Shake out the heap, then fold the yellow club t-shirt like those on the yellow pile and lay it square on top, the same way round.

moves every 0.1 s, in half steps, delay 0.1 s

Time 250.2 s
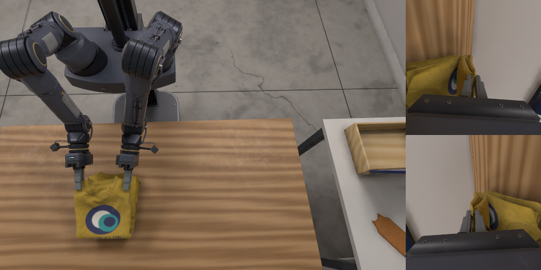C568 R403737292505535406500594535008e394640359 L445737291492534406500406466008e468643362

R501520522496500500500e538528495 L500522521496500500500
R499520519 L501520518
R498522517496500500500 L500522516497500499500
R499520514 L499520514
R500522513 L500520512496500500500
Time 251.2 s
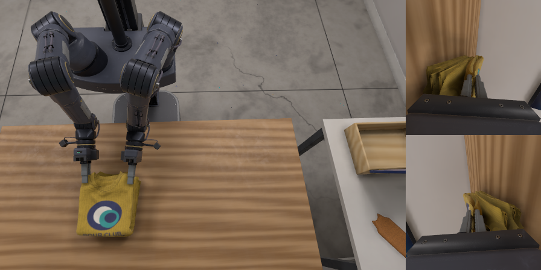C568 R403749299504530405500596530008e406654355 L445749298492529405500404471008e465655356

R500518504 L499518507
R500512504497500499500 L499512503497500499500
R500508504 L499508503
hold
hold
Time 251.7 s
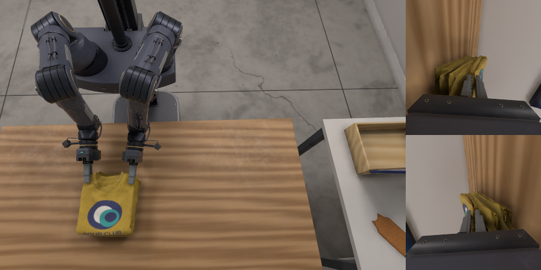C568 R403754300504528404500596528008e407660353 L445754299492528404500404472008e463660354

hold
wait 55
R499500503 L501500502
hold
R500502504 L500502504
R501504506 L501504506
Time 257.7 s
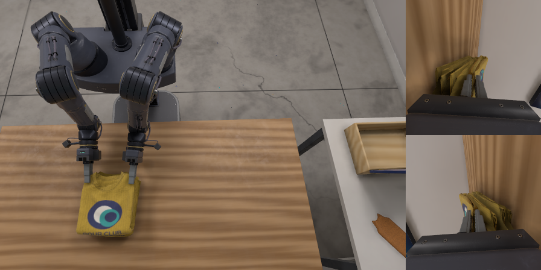C568 R403754300504528404500596528008e407660353 L445754299492528404500404472008e463661354

R502506508 L502506508
R502506508 L502506508
R501504506
R500502504 L500500504
hold
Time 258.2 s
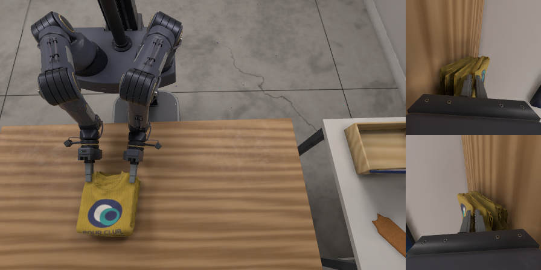C568 R403756302504528404500596528008e408662352 L445756301492528404500404472008e463662353

L501500502
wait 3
R501496502500500500509 L501496502
R500492500500500500514 L500494500500500500514
R500488500 L500490500
R500488500500500500526 L500486500500500500525
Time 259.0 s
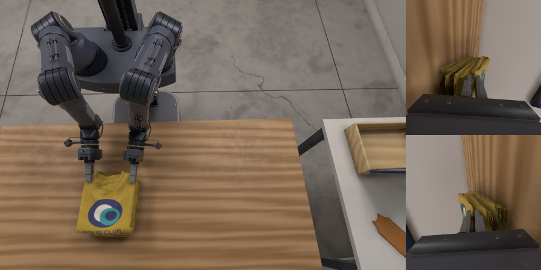C568 R403755302504528404500596528008e408661353 L445756301492528404500404472008e463662353

R500486500 L498484501
R500486500500500500515 L498486501500500500518
R501492502 L499492503
R501494502 L499494503
R499496503 L501494502
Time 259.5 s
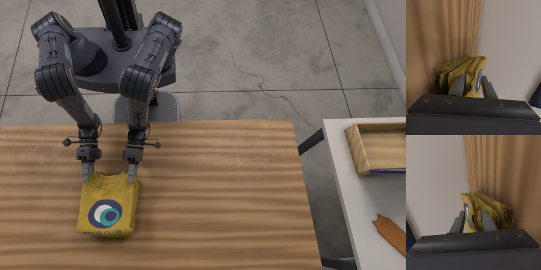C568 R403752301504528404500596528037e407658353 L445753300492528404500404472038e463659354

hold
hold
hold
hold
R501498502
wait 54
R500498504 L499498503
R499498507 L499498507
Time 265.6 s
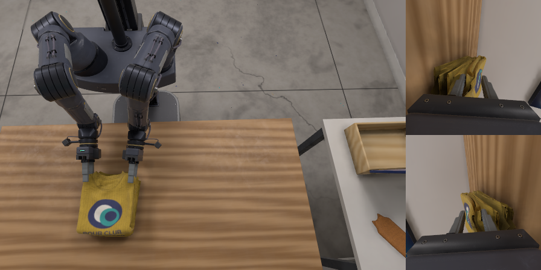C568 R403752301504528404500596528037e407658354 L445752300492528404500404472038e463659355

R500500512 L500500512
R500500513 L499500514
R500500516e511504503 L500500516
R500500516 L500500516
R501500518 L501500518
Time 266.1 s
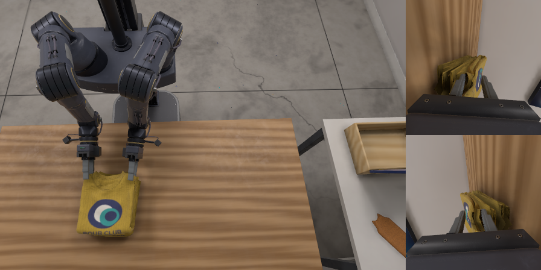C568 R403752304504528404500596528037e408658354 L445752303492528404500404472037e463659355

R500500516 L500500516
R500500513 L500500513
R500500509 L500500509
hold
hold
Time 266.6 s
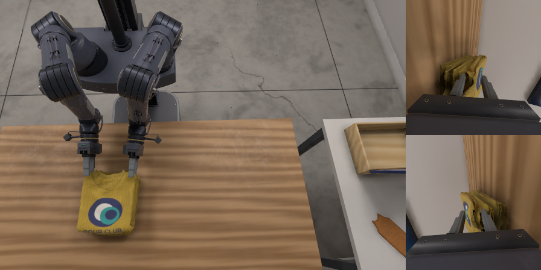C568 R403753307504528404500596528037e409659354 L445752306492528404500404472037e462659355

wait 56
R499496503
L501496502
R500494504 L500494504
R500492504 L500492504
R501492506 L499492507
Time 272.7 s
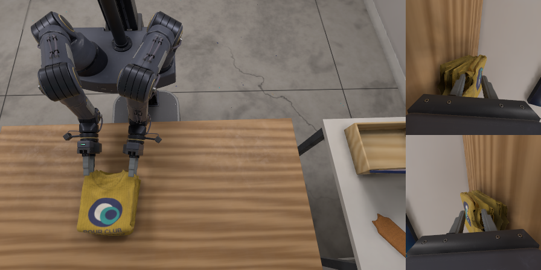C568 R403752308504528404500596528037e409659354 L445752306492528404500404472038e462659355

R500496509 L499494507
R500498512 L500496512
R500498513 L499498514
R500496516 L499498519
R499498519 L499498519
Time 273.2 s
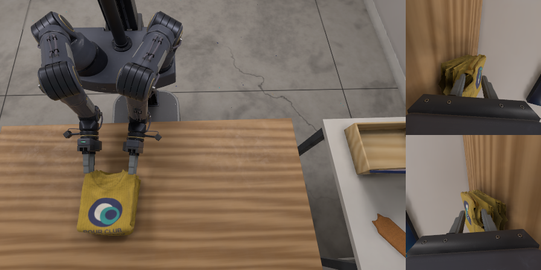C568 R403751310504528404500596528037e410658355 L445751309492528404500404472038e462658355

R501498522 L500498521e505504497
R501498522 L501498522
R499496523503500501500 L502496524503500501500
R498494526505500502500 L503494526504500500500
R496490530504500500500 L502492529504500500500
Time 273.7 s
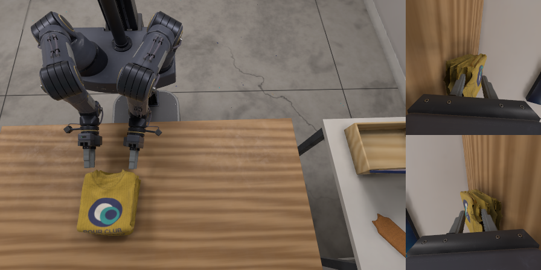C568 R403751315504529404500596529037e411658355 L445751314492529405500404471038e462658355

R496490530504500500500 L503490530504500500500
R496490530504500500500 L505488529504500500500
R496488530504500500500 L506488528504500500500
R496490525504500500500 L504490525504500500500
R497492515 L502492517
